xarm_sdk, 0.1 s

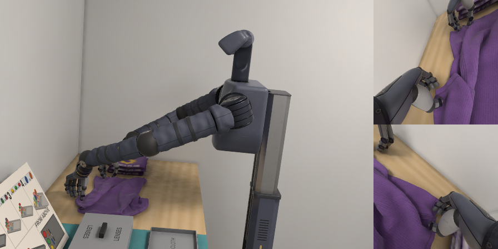R 604 -240 816, 0 0 -100, 100 4 0, 27, tips 15 26 124, 21 68 125, 4 67 125, -12 68 122, -27 71 109. L 669 37 817, 0 0 -100, -60 80 0, 29, tips 15 -25 124, 21 -68 125, 4 -69 125, -12 -70 121, -28 -71 109. Base. Camera 228 1734 1536, 1 -98 -21, -100 -3 9
right.set_servo_cartesian([604.2, -239.6, 816.1, 179.9, -0.2, 92.5])
right.set_gripper_position(236)
right.move_thumb(15.3, 25.9, 124.0)
right.move_index(21.0, 67.7, 125.0)
right.move_middle(3.7, 67.4, 125.1)
right.move_ring(-12.5, 68.5, 121.8)
right.move_little(-27.5, 70.6, 109.2)
left.set_servo_cartesian([669.4, 37.2, 817.4, -179.9, 0.0, -143.2])
left.set_gripper_position(256)
left.move_thumb(15.1, -25.0, 124.3)
left.move_index(21.0, -68.5, 125.5)
left.move_middle(4.3, -69.4, 125.4)
left.move_ring(-12.3, -69.7, 121.3)
left.move_little(-27.5, -71.2, 109.0)
base.move(0.0, 0.0, 0.0)

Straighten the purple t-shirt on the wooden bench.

right.set_servo_cartesian([604.3, -239.8, 815.2, 179.9, -0.2, 92.5])
right.set_gripper_position(235)
right.move_thumb(15.4, 25.6, 124.1)
right.move_index(21.0, 67.2, 125.2)
right.move_middle(3.7, 67.5, 125.0)
right.move_ring(-12.5, 68.4, 121.8)
right.move_little(-27.4, 70.5, 109.2)
left.set_servo_cartesian([670.3, 36.5, 815.7, -179.9, -0.1, -143.2])
left.move_index(21.0, -68.4, 125.5)
left.move_middle(4.2, -70.0, 125.6)
left.move_ring(-12.3, -69.6, 121.4)
left.move_little(-27.5, -71.1, 108.9)
base.move(0.2, 0.0, 0.0)
